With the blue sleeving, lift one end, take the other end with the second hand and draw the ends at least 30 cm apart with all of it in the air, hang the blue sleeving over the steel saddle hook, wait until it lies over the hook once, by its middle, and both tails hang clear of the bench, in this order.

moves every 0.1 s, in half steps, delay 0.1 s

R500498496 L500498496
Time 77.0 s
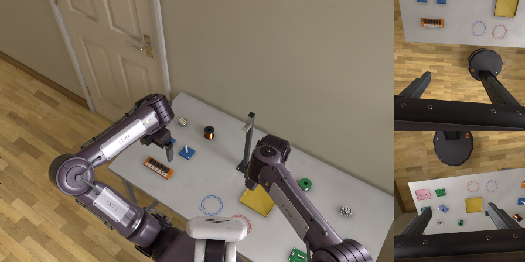C552 R543755393500600500420500561110e564684312 L458764438500600500580500439110e418697374

B501502500
B502508501
B503517501
B505526502
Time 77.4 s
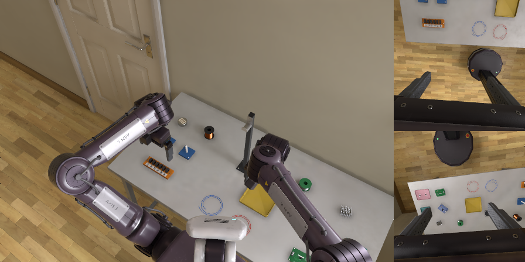C552 R542754394500600500420500560110e563684313 L457763439500600500580500440110e417697375

B508533503
B509539503
B510545503
R499500498 B510549504
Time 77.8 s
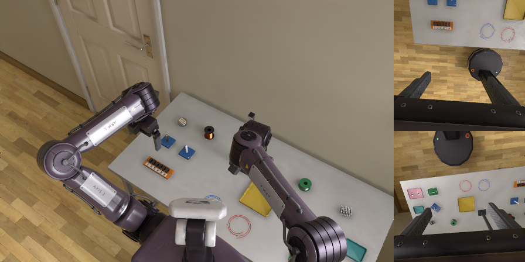C552 R531755407500600500420500560110e553684325 L445764452500600500580500440110e407697386

B511551504
B511552504
B512553504
B511552505
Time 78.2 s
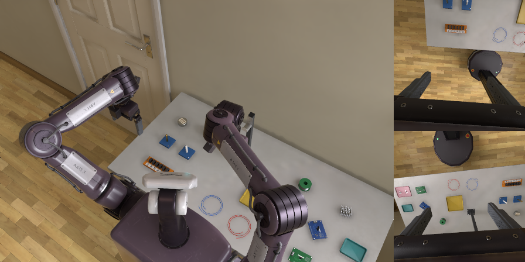C552 R514755425500600500419500559110e538684342 L428764469500600500581500441110e391697402

B511549504
B510544503
B508539503
B507533503
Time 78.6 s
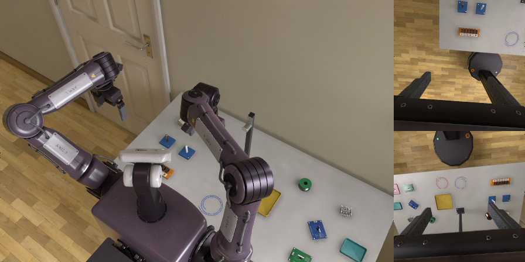C552 R499755443500600500418500558110e524684360 L412764485500600499582500442110e376697417

B506526502
B504517501
B502509501
hold
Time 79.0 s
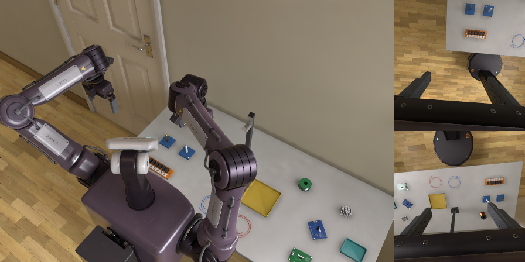C552 R491755450500600500418500557110e516684369 L404764492500600500582500443110e367697426

hold
hold
hold
hold
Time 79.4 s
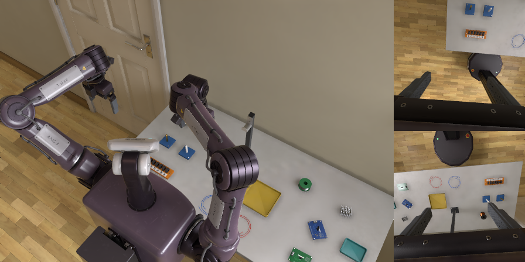C552 R492755449500600500418500557110e515684369 L405763491500600500582500443110e367697426

R499506498500506500460 L501510502500496494460
R504514494500514500460 L506518500499492487460e482514503
R507524491500520500460 L512528497497488482460e474522500
R508532488500526500500 L517534495496486476500e459540506
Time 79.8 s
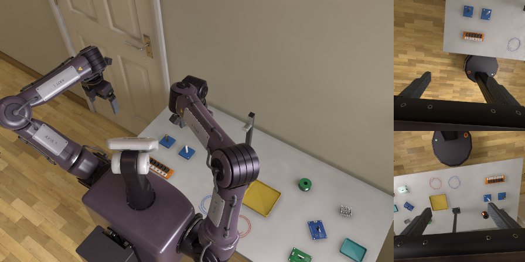C552 R492757450500600500422500563108e517685370 L405767492506600499584494446110e364699426

R506538489500530500460 L520542496495484472500e448554506
R505540491502532499460 L519544499494482470460e450554499
R506542493502534499460 L520546496496480469460e450562494
R507544491500534500460 L522544491496480469460e449572491
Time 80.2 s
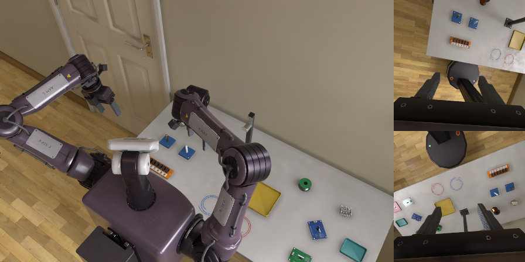C552 R493766448500600500439500579069e523687373 L409776493528596497587473458070e354709426

R506546489500532500460 L525544488496482469460e452574487
R507548491500532500462 L525544488496482469461
R507550491500532500500 L526542485496482469500
R507550491500534500500 L525542483494480470500
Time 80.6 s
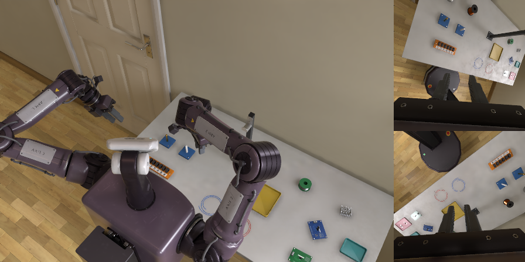C552 R494777447500600499461501592011e530691378 L415787491550586499583452472029e344725423

R505552491500534500500 L527542480494480470500
R505554491500532500500 L526542479496482469500
R505554491500532500500 L527542476496482469500
R506556493502532499500 L528542473494480470500
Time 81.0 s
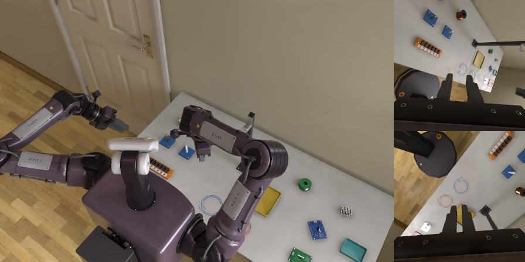C552 R496789446500600499486501599009e536697383 L421797487569572504572432486026e339736414

R506558493502532499500 L527542472494480470500
R503560492500534500500 L528542469496482469500
R503562492500534500500 L529542466495482467500
R504562494500532500500 L529540464493480468500
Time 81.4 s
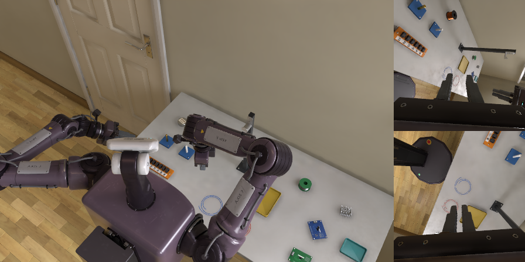C552 R496802445500600499512501599009e540703389 L427806481583555513555417498026e338743405

R504562494501532502500 L530540462494480470500
R504564494503534501500 L533542458495482472500e500516489
R506570493502534499500 L534546451497488482500e499496518
R504574494500534500500 L533552448499494492500e496482547
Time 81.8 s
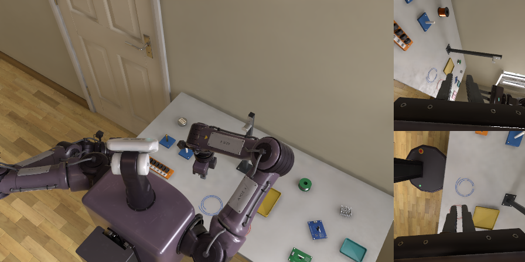C552 R497816444500600500537501593009e544712395 L434816473590536523535407508026e338748399

R503576497500536500500 L534554445e494480570
R503578497500536500500 L537554442e495502567
R502580495500536500500 L537552437e496520558
R501578493502536499500 L538550435e501524586
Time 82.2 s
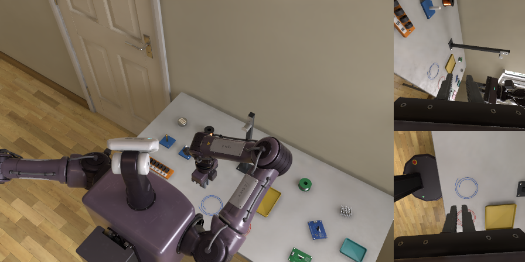C552 R498834444500600499561501579009e545722402 L442828462591534524533406509026e337745411

R502566495502530499500 L533542443e515514637
R501556497500524500500 L526536453e533522655
R502550499501520502500 L525532460e547540641
R503554497501522502500 L527532454e559564627
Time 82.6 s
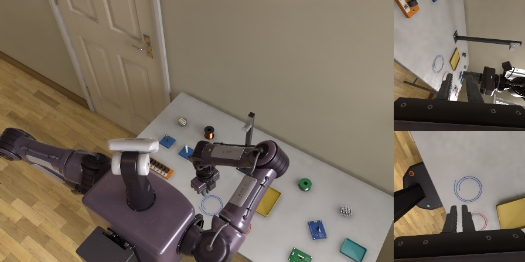C552 R498849444499600499577501564009e546733407 L449837450591534524533406509026e341750437

R500564496502528499500 L534536441e572592611
R500572494502528499500 L538540435e577612587
R500572496500526500500 L539542432e567618546
R501568497500524500500 L539538437e547604509
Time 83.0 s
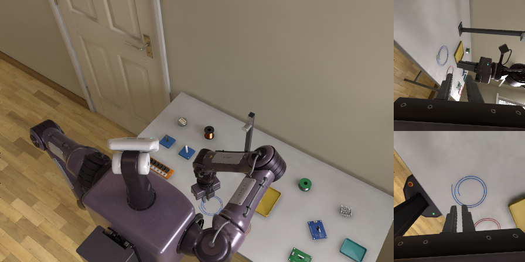C552 R498864443499600499588501548009e546744410 L456846438591534524533406509026e355769461

R499558498e498556505 L531532444e530582490
R500546496e504554498 L524526453e520560485
R501532497e505542496 L517518467e512538487
R501520497e503528497 L511510478e507522491
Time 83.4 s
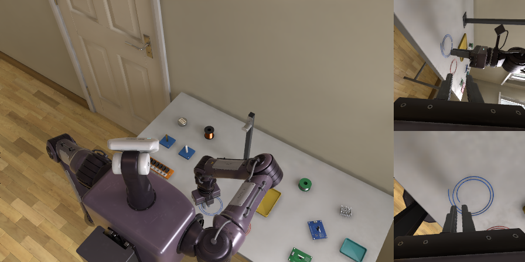C552 R498876443499600499591501540009e545757412 L462853427591534524533406509026e363789461

R499508498 L504504490e503508497
hold
hold
hold
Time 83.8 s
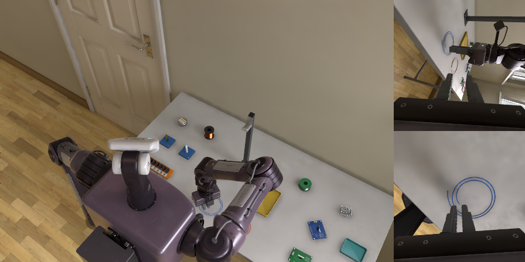C552 R498878443499600499591501541009e546760411 L463854425591534524533406509026e364792459

hold
hold
R502498495 L502498495
hold
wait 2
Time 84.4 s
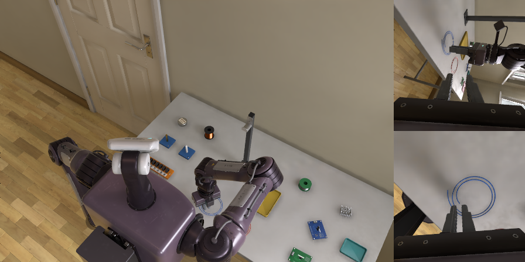C552 R499877443499600499591501541009e546760411 L463854425591534524533406509026e365792459

R500500500
R499504503
R497506503
R495506504
R495506504
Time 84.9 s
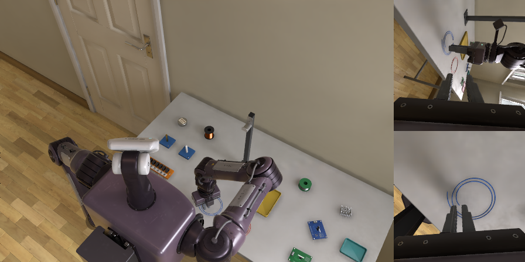C552 R498878444499600499591501541009e545761411 L463854425591534524533406509026e365792459

R496506506
R498506505502502499500
R498506505
R496506506
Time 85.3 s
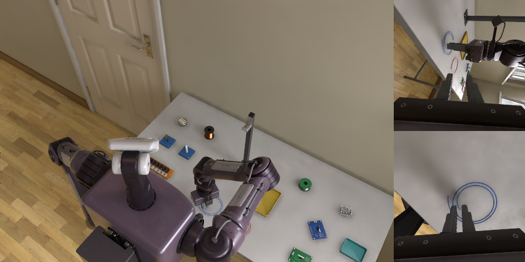C552 R497880446499600499592501540009e544762412 L463854425591534524533406509026e364792459

R497506503
R498508501e501514497
R499508498e506520493
R501508497e506520493
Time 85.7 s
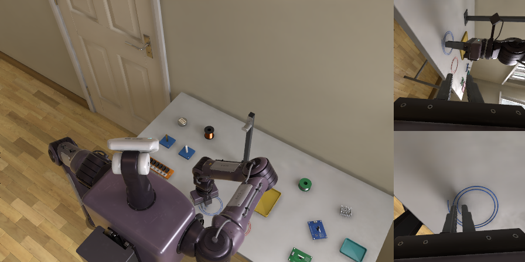C552 R497882447500600500592500540009e543764413 L463854425591534524533406509026e364792459

R501506497e501512497
R501506497e499510498
R499504498
R501498497
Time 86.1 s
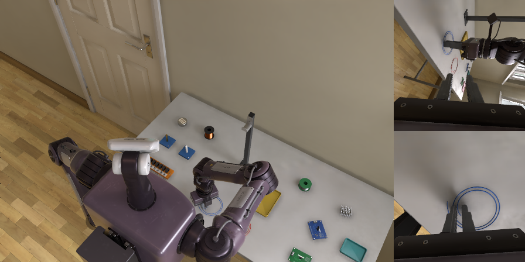C552 R497883447500600500592501540009e543767412 L463853425591534524533406509026e364792459

hold
hold
hold
hold
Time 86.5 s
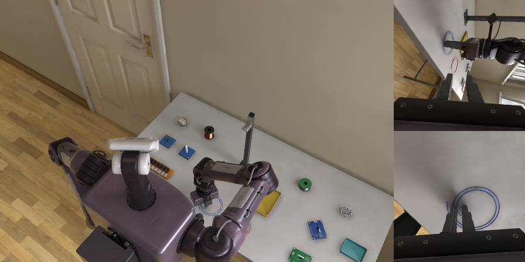C552 R497883447500600500592500540009e543767412 L463854425591534524533406509026e365792459

hold
R499502498
R499510498
R500520496500500500491
R500520496
hold
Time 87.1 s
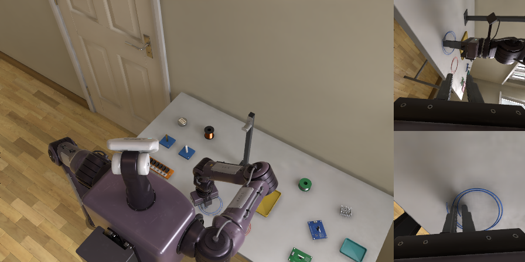C552 R497884447499600500592500540009e543768412 L463853425591534524533406509026e365792459

hold
hold
hold
hold
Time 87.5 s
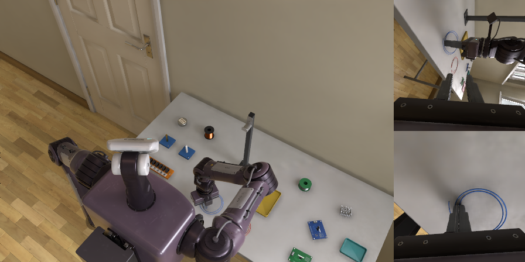C552 R497884447500600500592500540000e543768412 L463854425591534524533406509026e365792459

hold
hold
R497512493 L507502501
R497502493501498502500 L515508505e501508497
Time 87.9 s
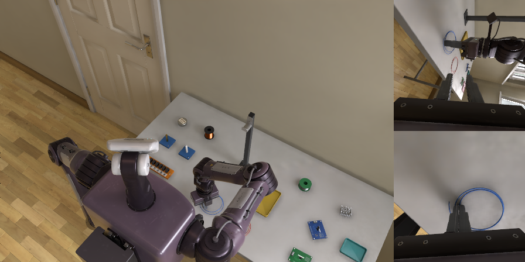C552 R497884447500600500592500540000e543768412 L463854425591534524533406509026e365792459

R501488491500492500500 L524514505e501512493
R500476489500486500500 L528516504
R497466488500478500500 L526516505
R498466486500470500500 L524516505
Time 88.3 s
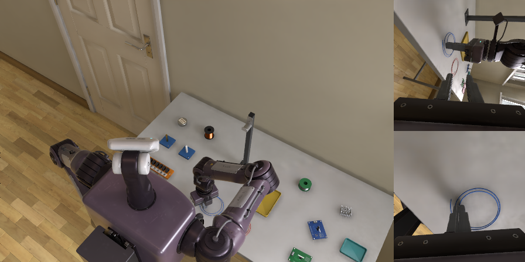C552 R497881446499600500589501545000e544766412 L468857427591534524533406509026e366795458

R498470486500468500500 L524514505
R498472486500468500500 L523514504
R498472484500468500500 L521514504
R497470482500468500500 L521514504
